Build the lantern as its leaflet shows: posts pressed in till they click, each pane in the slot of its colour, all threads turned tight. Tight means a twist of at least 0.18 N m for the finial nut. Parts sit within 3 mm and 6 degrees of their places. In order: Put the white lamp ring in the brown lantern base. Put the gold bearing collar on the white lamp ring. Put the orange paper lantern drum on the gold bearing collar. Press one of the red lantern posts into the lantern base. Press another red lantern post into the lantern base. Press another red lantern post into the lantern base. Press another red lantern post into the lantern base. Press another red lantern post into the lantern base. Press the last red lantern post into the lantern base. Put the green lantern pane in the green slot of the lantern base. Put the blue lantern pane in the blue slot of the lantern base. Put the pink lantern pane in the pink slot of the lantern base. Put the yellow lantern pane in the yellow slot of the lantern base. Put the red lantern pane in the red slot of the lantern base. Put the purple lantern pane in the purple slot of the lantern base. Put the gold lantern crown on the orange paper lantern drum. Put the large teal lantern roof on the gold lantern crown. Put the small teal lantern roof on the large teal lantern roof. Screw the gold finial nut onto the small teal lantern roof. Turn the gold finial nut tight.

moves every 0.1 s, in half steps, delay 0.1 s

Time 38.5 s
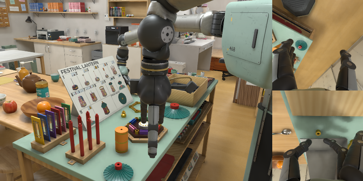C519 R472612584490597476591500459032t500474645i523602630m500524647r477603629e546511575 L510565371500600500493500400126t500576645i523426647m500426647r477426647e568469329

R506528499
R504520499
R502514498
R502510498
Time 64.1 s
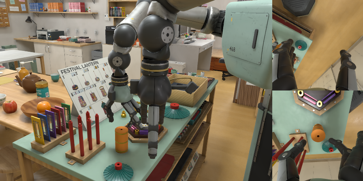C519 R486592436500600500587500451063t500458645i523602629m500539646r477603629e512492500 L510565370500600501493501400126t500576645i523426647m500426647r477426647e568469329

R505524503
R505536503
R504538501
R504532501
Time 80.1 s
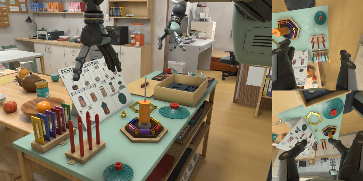C519 R541541564467587463575500434059t500461645i523602630m500537646r477602629e635472564 L468541425500600500435500424126t500576645i523417642m500426647r477417642e489445357

Li500490492r500490492
Li500492493r500492493
Li500494495r500494495
Lt500499500m500501500
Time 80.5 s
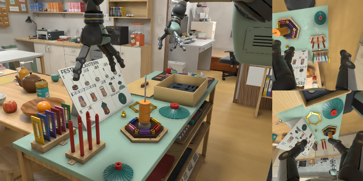C519 R541541564467587463575500434059t500461645i523602630m500537646r477602629e635472564 L468541425500600500435500424126t500576645i523401632m500426647r477401632e489445357

L501500499500498500500t500495500m500505500
L501504499500496500500t500492500m500508500
L499514504500490500500t500490500m500510500
L497528511500484500500t500489500m500510500
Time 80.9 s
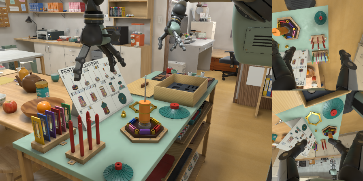C519 R541541564467587463575500434059t500461645i523602630m500537646r477602629e635472564 L468542425500600500436500423123t500571645i523397629m500431647r477397629e489446357

L496546521501472501500t500491500m500510500
L494564528501458501500t500493500m500511500
L493580535500448500500t500494500m500511500
L492590542501442501500t500494500m500511500e476556561
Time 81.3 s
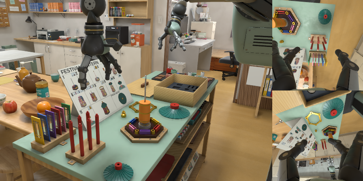C519 R541541564467587463575500434059t500461645i523602630m500537646r477602629e635472564 L467549429500600500449500414102t500561646i523397629m500442647r477397629e485452363

L493588541500444503500t500493499m500511500
L494578537500452503500t500493499m500511500
L496560524501466501500t500492499m500512500
L499546510501482501500t500492500m500512500
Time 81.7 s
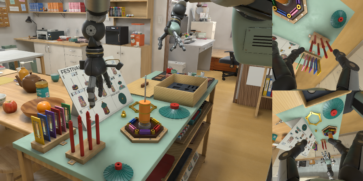C519 R541542564467587463575500434059t500461645i523602630m500537646r477602629e635472564 L465570439500600499493499400079t500553645i523397629m500456647r477397629e481464375

L500530500501492501500t500491500m500512500
L501514499t500491500m500512500
L501504499t500491500m500512500
Lt500491500m500506500
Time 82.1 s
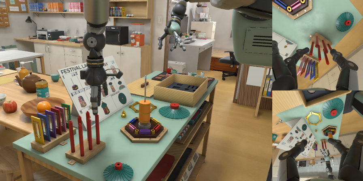C519 R541541564467587463575500434059t500461645i523602630m500537646r477602629e635472564 L465578441500600499502499400057t500545645i523397629m500470647r477397629e480469378

Lt500490500m500506500
Lt500489500m500504500
Lt500488500
Lt500488500
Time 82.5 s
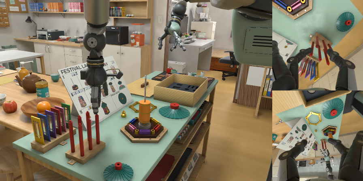C519 R541542564467587463575500434059t500461645i523602630m500537646r477602629e635472564 L465578441500600500502500400041t500536645i523397629m500478647r477397629e480469378

L500498494t500497499i500500501m500505498r500500501
Lt500491497i500503503m500516494r500503503
Lt500498500i500500501m500499500r500500501
L500500497t500496501m500496502
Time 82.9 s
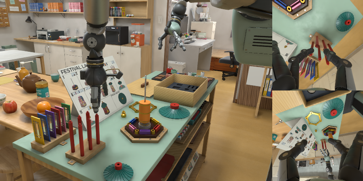C519 R541541564467587463575500434059t500461645i523602630m500537646r477602629e635472564 L465578441500600500502500400023t500525644i523398629m500485645r477398629e480469377

Lt500500501m500496502
Lt500498500m500496501
L500506497i500498498r500498498
L500522497
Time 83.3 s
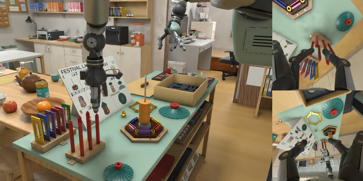C519 R541542564467587463575500434059t500461645i523602630m500537646r477602629e635472564 L464578441500600500502500400022t500523645i523399631m500483646r477399631e480469378

L501538499t500499500
L503544500e499524521
L500536500t500498500i500498498m500503500r500498498
L499518499t500496500m500505500
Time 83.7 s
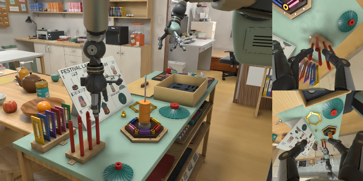C519 R541542564467587463575500434059t500461645i523602630m500537646r477602629e635472564 L464585441500600499502499400023t500521645i523399631m500481647r477399631e479473380

Lt500496500
L503498497t500496500i500498498m500505500r500498498
Lt500496500m500505500
Lt500496500m500505500
